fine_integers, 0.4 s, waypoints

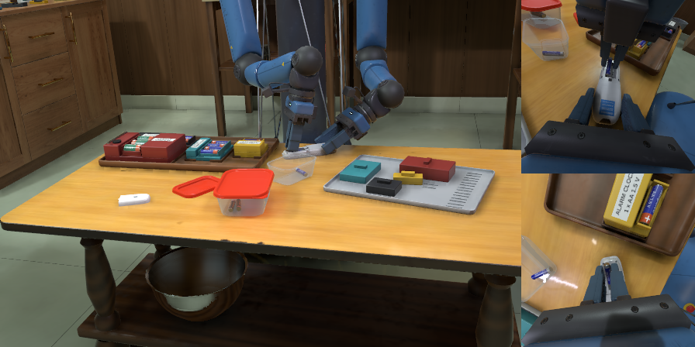R 444 -51 35, 6 -22 -97, -97 -26 0, 14. L 416 36 22, 22 -82 -53, -97 -26 0, 49. Base. Camera 1871 -58 505, -93 -5 -36, -3 100 -6
44424,-5057,3508,23715,-18231,2689,1398,41579,3557,2172,18442,-14175,10247,4909,0,0,0

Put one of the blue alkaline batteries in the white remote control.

45328,-8283,4424,23716,-18234,2685,1398,41549,3551,2144,18451,-14185,10270,3932,2,-1,1
